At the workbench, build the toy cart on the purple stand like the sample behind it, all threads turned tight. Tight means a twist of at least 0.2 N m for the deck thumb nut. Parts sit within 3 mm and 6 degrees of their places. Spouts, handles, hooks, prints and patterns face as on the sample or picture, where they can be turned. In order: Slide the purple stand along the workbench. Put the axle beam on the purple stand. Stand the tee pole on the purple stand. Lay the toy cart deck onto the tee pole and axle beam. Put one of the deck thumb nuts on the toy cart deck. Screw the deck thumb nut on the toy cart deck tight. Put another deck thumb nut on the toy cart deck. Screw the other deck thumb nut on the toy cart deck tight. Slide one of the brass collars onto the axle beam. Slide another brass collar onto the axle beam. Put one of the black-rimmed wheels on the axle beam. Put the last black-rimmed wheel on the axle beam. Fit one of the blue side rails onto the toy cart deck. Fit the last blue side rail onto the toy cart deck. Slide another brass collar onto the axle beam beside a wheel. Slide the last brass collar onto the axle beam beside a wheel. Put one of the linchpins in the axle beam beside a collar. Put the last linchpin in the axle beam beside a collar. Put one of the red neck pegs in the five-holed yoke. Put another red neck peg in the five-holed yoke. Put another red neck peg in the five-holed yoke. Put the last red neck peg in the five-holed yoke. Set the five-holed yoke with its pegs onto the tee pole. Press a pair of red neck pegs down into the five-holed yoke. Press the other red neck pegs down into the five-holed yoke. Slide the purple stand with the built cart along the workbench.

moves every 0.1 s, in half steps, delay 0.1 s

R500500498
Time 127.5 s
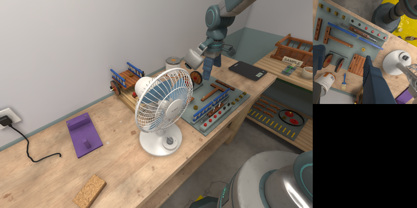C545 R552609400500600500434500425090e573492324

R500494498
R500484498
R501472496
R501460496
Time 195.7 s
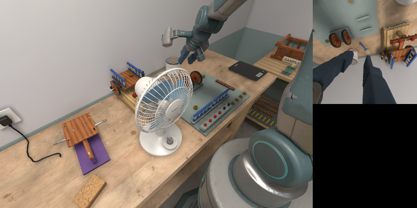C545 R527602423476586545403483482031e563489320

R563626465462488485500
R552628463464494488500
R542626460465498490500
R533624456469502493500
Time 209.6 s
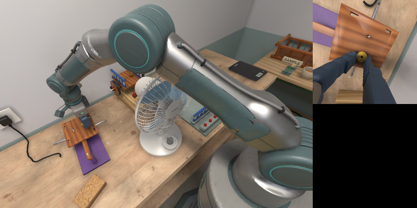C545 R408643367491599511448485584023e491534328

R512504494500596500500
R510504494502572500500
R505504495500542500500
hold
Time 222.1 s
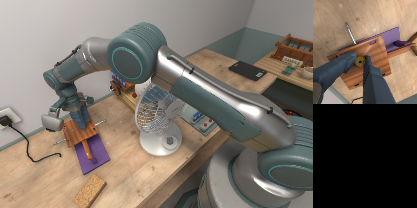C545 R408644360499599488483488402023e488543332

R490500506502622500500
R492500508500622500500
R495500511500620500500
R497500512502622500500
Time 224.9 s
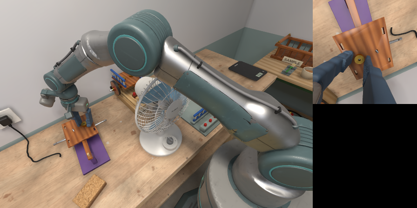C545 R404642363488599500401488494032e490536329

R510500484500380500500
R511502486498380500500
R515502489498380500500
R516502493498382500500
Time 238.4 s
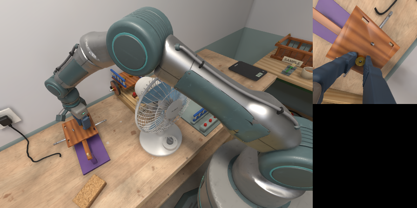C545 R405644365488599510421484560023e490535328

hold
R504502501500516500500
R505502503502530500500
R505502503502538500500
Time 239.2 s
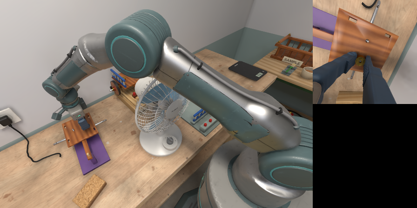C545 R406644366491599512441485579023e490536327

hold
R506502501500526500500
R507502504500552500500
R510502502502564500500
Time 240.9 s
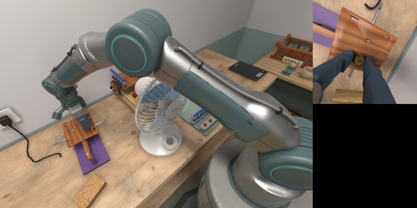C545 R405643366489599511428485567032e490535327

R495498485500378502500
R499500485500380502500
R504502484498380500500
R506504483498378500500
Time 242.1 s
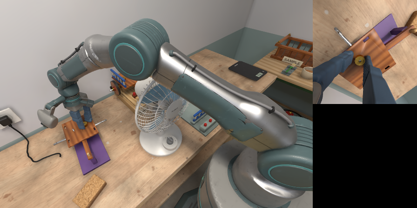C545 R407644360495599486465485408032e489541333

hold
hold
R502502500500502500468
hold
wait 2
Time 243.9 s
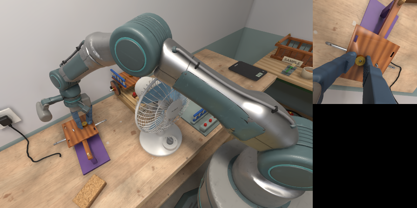C545 R406644361488599490425485436024e490538332

R499502506500562500500
R499502506502562500500
R499502504502540500500
hold
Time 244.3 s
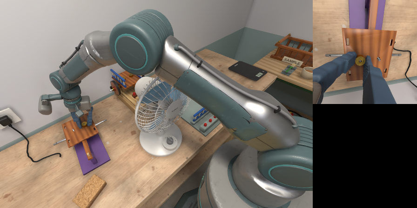C545 R405644362486599495407485467024e491537331

R502502498500502502500
hold
hold
R502502502500526500500
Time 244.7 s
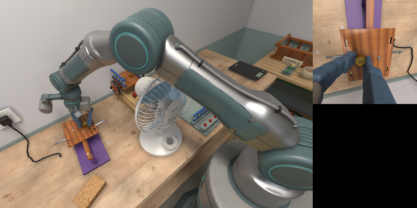C545 R405644363485599496405485474024e491536331

R501502504500552500500
R501502506500564502500
R501502506500560502500
R501502504500540500500
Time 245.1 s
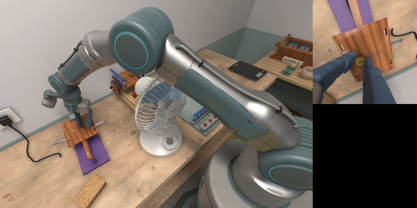C545 R405644364485599501402484508023e491535330

hold
hold
hold
R502502502502526500500
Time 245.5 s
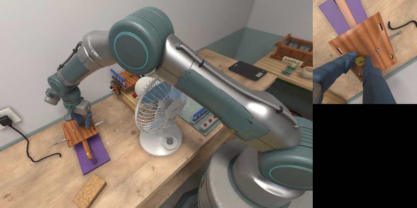C545 R405644364485599503403485520023e491535329

R503502505502552500500
R505502507502564500500
R505502505500560500500
R505502503500540500500
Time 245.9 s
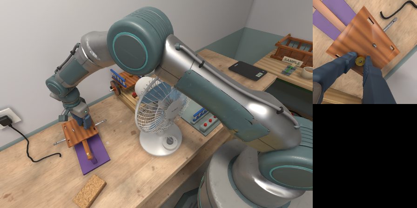C545 R405644365487599508416484552023e491535328

hold
R502502500
hold
R502502500500504500500
R503502503500526500500
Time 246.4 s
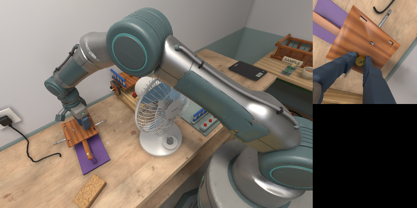C545 R406644365488599510423485562023e490535328

R505502503500550500500
R507502504502562500500
R507502504502560500500
R505502503500540500500
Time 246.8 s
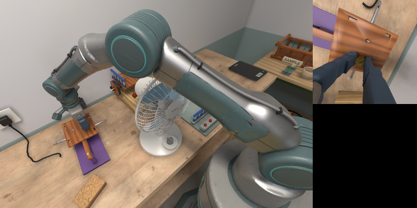C545 R406644366491599513444484581023e490536327

R504502501
hold
hold
R506502501500526500500
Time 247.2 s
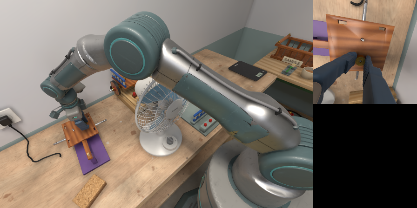C545 R407644366494599514459485590023e489536327

R508502502502552500500
R510502502502566500500
R510502500500562500500
R506502499500540500500
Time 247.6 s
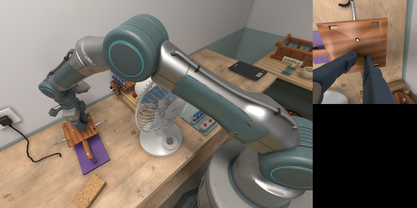C545 R408644367498599516487484598023e488538326

R504502501
hold
hold
R500500502502474500510
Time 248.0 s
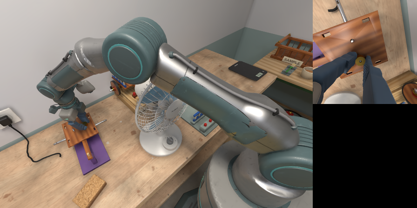C545 R408644367501599515504485599023e488539327

R496496501500446500509
R492494500500414500500
R488490497500392500500
R487492493500380502500
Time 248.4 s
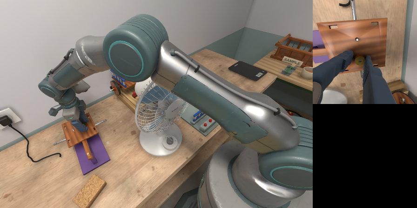C545 R407644367497599515480485597033e489537327

R490494490500380502500
R493498486500380502500
R495500485500380502500
R499502485498378502500
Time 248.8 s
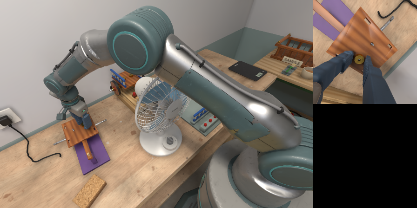C545 R405642365486599507410484540032e491534328

R502502484498378500500
R506506483498378500500
R510508484500382502500
R514510491500402502500
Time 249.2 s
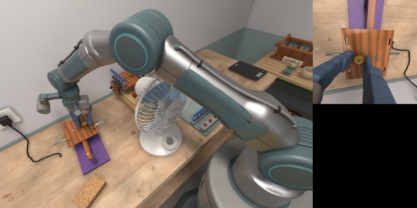C545 R404643362486599494411485458032e491537331

R513508495498426500500
R508504500498458500500
hold
R502504500500498500500
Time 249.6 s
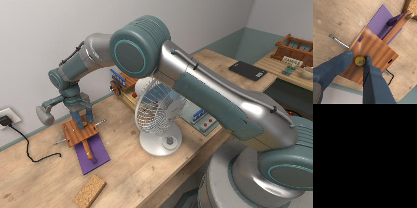C545 R406644361491599487446484417032e490540333

hold
hold
R502504498500500500468
hold
hold
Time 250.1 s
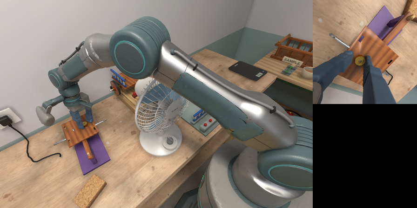C545 R406644360492599487447485417032e489540333

hold
R502502500
hold
R500502500500514500500
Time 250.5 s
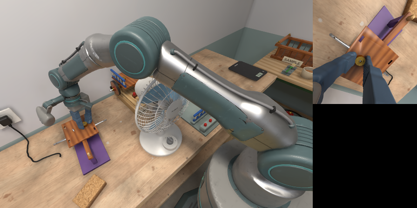C545 R406644361492599487447485417024e489540333

R498502502500540500500
R497502503502560502500
R497502505502566502500
R499502504500552500500
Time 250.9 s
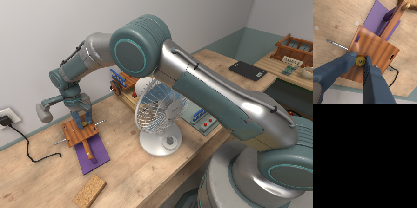C545 R406644361489599489429484432023e490539332

R500502502500526500500
hold
hold
R500502502500526500500
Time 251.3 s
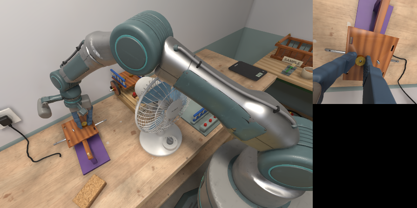C545 R405644362486599492415484450023e491537332

R499502504500552500500
R501502506500566500500
R501502506500560500500
R501502504500540500500
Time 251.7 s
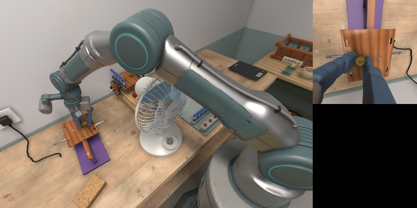C545 R405644362485599495405484471023e491536331

hold
hold
hold
R502502502502526500500
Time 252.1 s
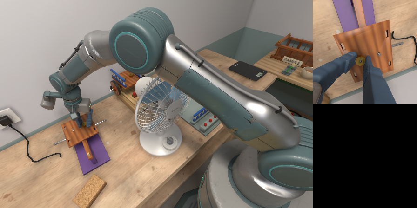C545 R405644363485599499401484495023e491536330

R503502507502552500500
R503502507500564500500
R505502507500560500500
R503502505500540500500
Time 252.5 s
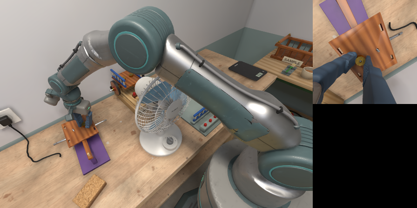C545 R405644364485599503403484518023e491535329

hold
R502502500
hold
R502502500502504500500
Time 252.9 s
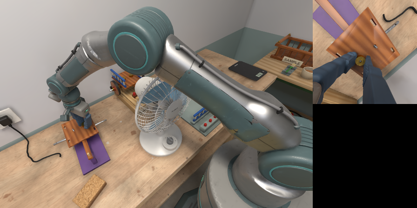C545 R405644365486599506410485540023e491535329

R503502503502526500500
R505502505500548500500
R507502506500562500500
R507502506500562500500
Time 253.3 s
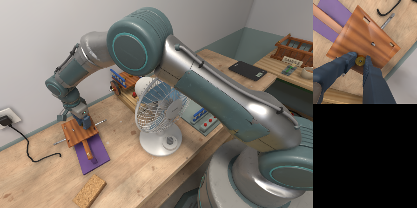C545 R405644365488599509421485559023e491535328

R505502503500540500500
hold
R502502500502502500500
hold
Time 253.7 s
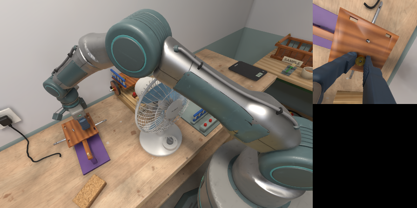C545 R406644366490599512437485576023e490536327

hold
R504502501500526500500
R507502504500552500500
R509502504500564500500
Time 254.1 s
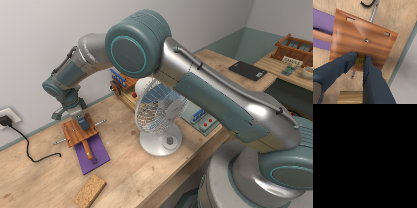C545 R406644366492599513447485583023e490536327

R510502502500560500500
R506502501502540500500
R504502501
hold
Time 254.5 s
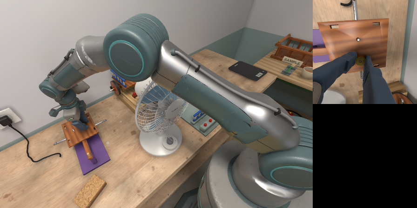C545 R407644367497599515478484596023e488537327

hold
R498500500500474500510
R496498501500444500509
R490494498500414500500
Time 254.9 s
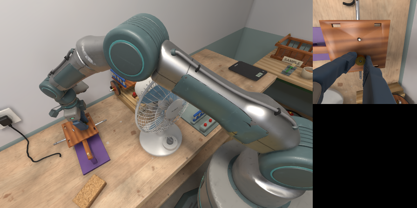C545 R407644367496599515473485595023e489537327

R489490495500392502500
R491492488500382502500
R493494486500380502500
R497498485500378502500
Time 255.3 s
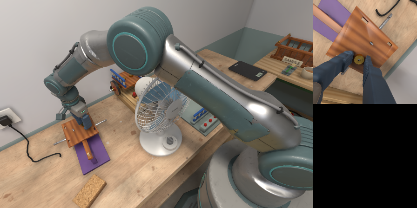C545 R405642365486599507412485546032e491535328

R499500485498378502500
R504502482498378500500
R508504483500380500500
R511504486500380502500
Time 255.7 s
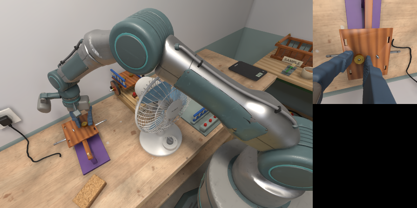C545 R404642362486599495408485463032e491536331

R515508489498382502500
R514510493498400500500
R511508496498424500500
R508504500500458500500
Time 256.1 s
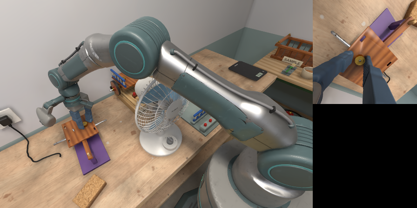C545 R407644360493599486459485410032e489540333

hold
R502504500500498500500
hold
hold
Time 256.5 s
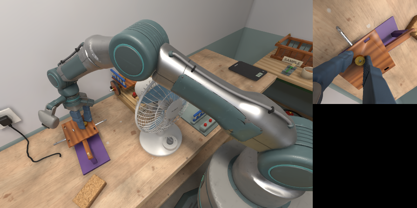C545 R407644360495599485471485406032e489542333

R502504500500502500468
hold
hold
hold
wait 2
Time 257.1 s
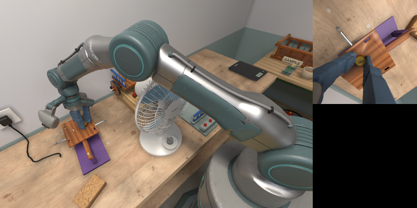C545 R407644360496599485470485406024e489542333

R502502498500504500500
R500502500500526500500
R498502502502550500500
R495504503502564500500
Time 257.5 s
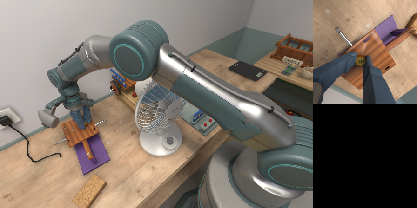C545 R407644360495599485464484408023e489542333

R495504503500562500500
R498502502500540502500
R500502500500518502500
hold
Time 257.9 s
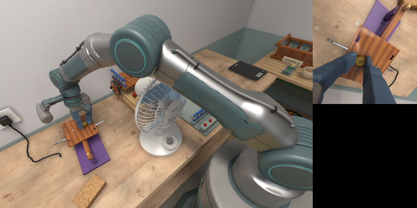C545 R406644361490599489432485428023e490539332

hold
R500504500500510500500
R500504500500518500500
R500504502500522500500
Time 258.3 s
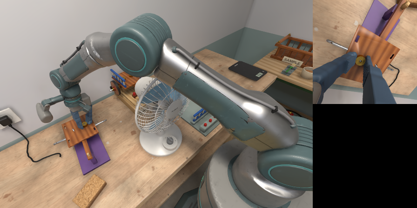C545 R406644361489599489430485431023e490539332

R500504502500522500500
hold
hold
hold
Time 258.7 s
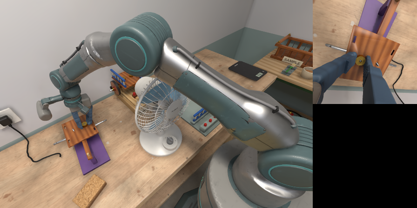C545 R406644361488599491422485440023e490538332

R502502498500504502510
R502502498500504502508
hold
R502504500
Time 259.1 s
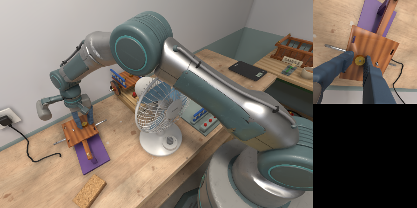C545 R405644361487599491421484441030e491538332

R502498500500500500500
R500490498
R498470498
R500444498
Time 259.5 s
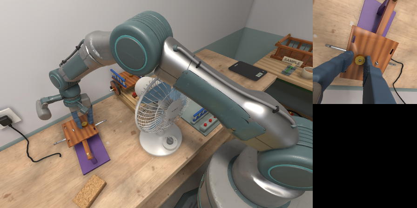C545 R405643361487599491421485441031e491537332

R514422511500508500500
R536408533500522500500
R559408557500536500500
R578416571500544500500
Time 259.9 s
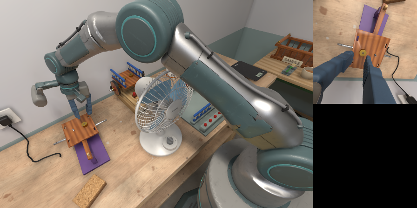C545 R409626365486599492415484449031e496530331

R594436581500546498500
R604458585500542498500
R610476585500536498500
R612486583500530498500
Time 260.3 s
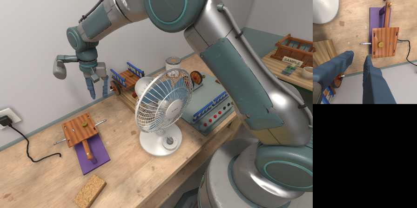C545 R425615380485599496405484475031e509517335

R614492584500526498500
R615498582500522498500
R615502582500520498500
R615504580500520498500
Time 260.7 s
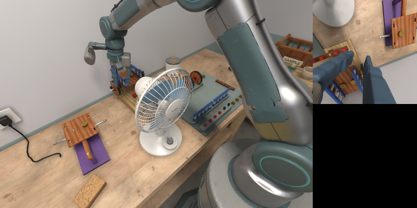C545 R451613400485599499401485495031e522511340

R617506580500518498500
R617508580500518498500
R615508580500516498500
R616512578500516498500
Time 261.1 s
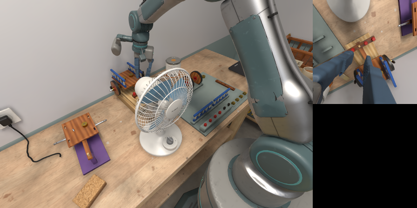C545 R475614417485599501402485509031e533508346

R616514578502516498500
R616514578502516498500
R616514578500516498500
R616516578500516498500
